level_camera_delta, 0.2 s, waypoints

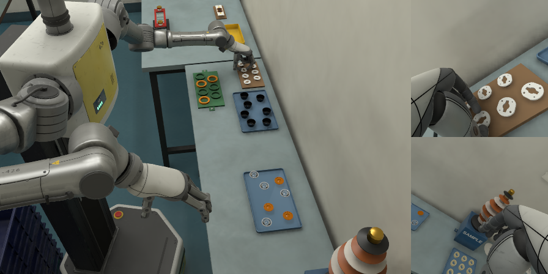R -83 678 466, 5 100 0, 100 -5 1, 104, tips 9 -10 133, 25 112 135, 7 113 135, -11 113 131. L 147 1100 1528, 6 100 -7, -99 5 -13, 10, tips 17 -32 123, 18 -70 124, 7 -47 80, -11 -44 71. Base. Camera 1920, -2 71 70, 100 3 0

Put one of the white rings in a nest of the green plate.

R500500500 L500501500500500500490t500496498i501504497m500500498r500500498 B500500500
